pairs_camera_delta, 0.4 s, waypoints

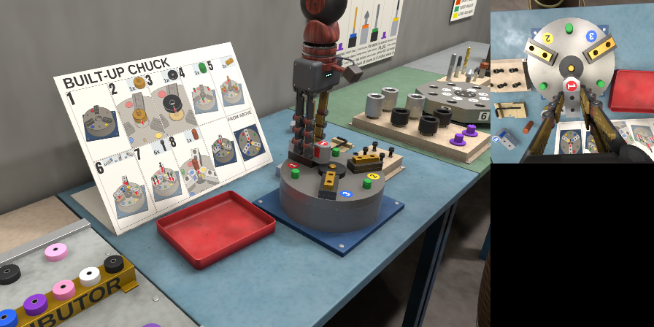R 136 -42 880, -1 88 47, -71 32 -62, 34. Camera 507, 1 -88 -47

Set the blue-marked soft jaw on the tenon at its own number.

position x=+0 y=+0 z=-1 rotation rx=+0.0 ry=-0.1 rz=+0.2 grip=+8
